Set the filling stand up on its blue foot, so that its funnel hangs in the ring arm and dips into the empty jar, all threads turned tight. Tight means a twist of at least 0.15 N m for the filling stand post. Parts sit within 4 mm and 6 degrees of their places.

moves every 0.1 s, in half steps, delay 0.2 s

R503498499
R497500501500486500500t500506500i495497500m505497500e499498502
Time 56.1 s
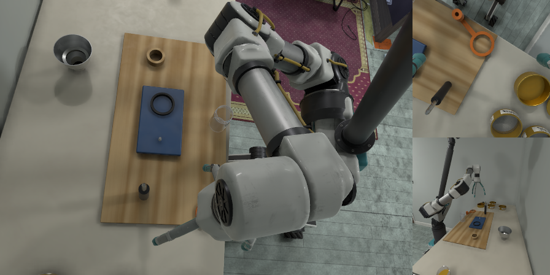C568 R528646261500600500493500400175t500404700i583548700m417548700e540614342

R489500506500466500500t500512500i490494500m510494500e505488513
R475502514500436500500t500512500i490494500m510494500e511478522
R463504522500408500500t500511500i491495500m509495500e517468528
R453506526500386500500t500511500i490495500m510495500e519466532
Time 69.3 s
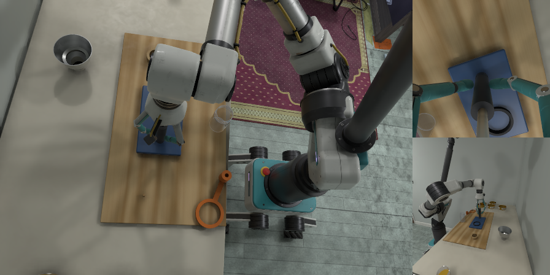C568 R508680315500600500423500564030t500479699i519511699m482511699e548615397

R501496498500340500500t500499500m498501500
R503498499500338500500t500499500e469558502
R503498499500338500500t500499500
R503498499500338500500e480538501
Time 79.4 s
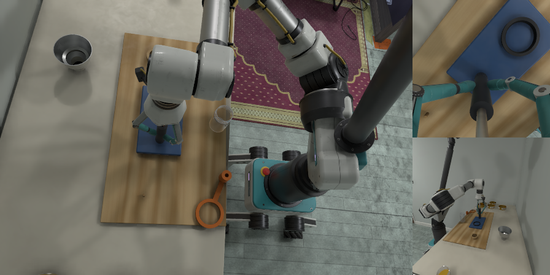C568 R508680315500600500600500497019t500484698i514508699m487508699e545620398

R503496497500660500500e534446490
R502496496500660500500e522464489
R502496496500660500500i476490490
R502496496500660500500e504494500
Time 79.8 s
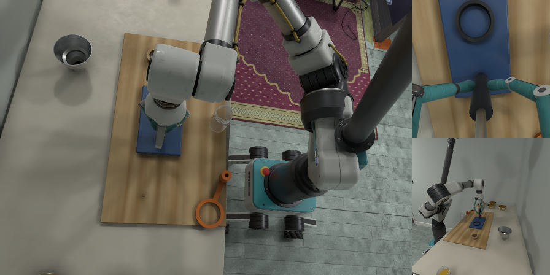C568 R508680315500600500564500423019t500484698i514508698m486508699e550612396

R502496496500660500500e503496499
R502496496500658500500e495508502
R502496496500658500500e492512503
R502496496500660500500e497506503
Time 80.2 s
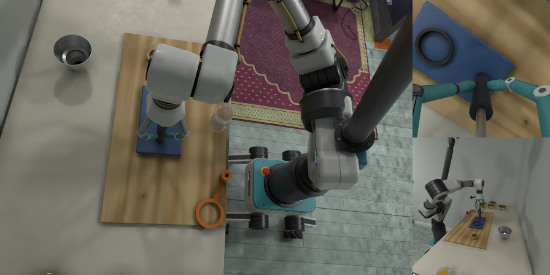C568 R508680315500600500496500400019t500484698i514508698m486508699e551610396

R502496496500660500500e494510504
R502496496500660500500e497504501
R501498498500660500500e497506503
R501496498500660500500e497506503
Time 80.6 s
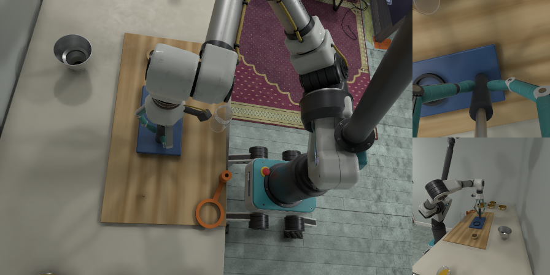C568 R508680315500600500416500445019t500484698i513508698m486508699e551610396

R501496498500660500500e501500503
R501496498500660500500e497506503
R501496498502660501500e500500500
R501498498502654501500t500513496i483492494m517490493e495508502
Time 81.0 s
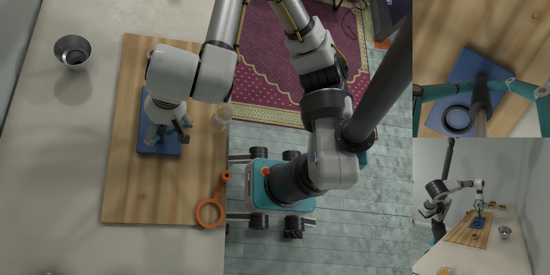C568 R508680315500600500401500516019t500484698i513508698m486508699e551610396

R501496498502626501500t500504499i494497498m506497498
R503496499499588502500t500499500i501500500m499500500
R503496499499536502500t500499500i501501500m499500500
R503498499500488500500t500498500i501501500m499501500
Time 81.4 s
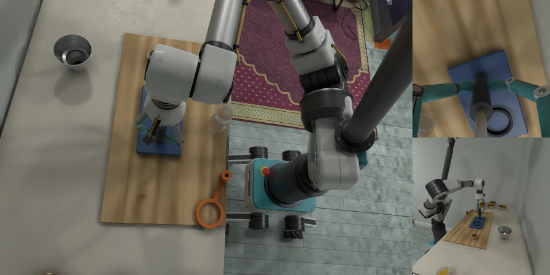C568 R508680315500600500449500586021t500483698i514509699m485509699e551609395

R503498499500434500500t500498500i501501500m498501500
R501500498500390500500t500497500i502501500
R503498499500360500500t500499500e467554512
R502498496500346500500t500498500i503501500m498501500
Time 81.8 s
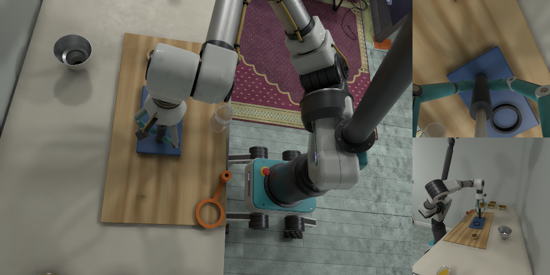C568 R508680315500600500449500586025t500481698i516510699m483510699e551611396

R502498496500342500500m498501500e467554506
R502498496500340500500t500498501i502501500m498501500
R503498499500338500500
R503498499500338500500e470554499
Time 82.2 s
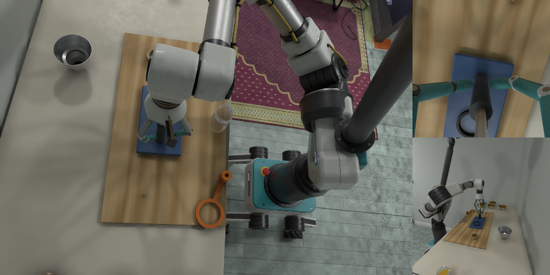C568 R508680315500600500401500516031t500478699i519511699m481511699e545621398

R503498499502338501500t500499500
R501498498502338501500e484530498
R503498497502338501500e489522500
R502498496500338500500e498504499
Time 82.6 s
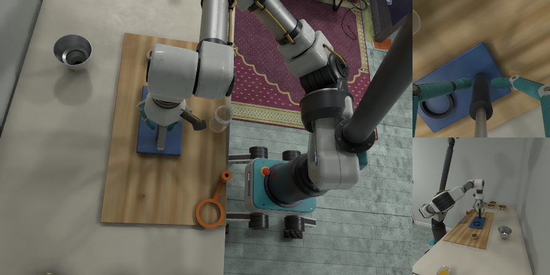C568 R508680315500600500417500444033t500477699i520511699m480511699e542627398

R503498497500338500500e496510500
R501498498500338500500e501500503
R501498498500338500500e496510500
R501496498500338500500e501500503
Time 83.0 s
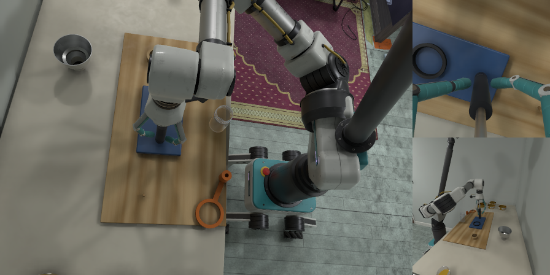C568 R508680315500600500488500401033t500476699i520511699m480511699e541628398

R503496497500338500500e496510500
R503498499502338501500e497506501
R503498499502338501500e497506501
R503498499500338500500e501500503
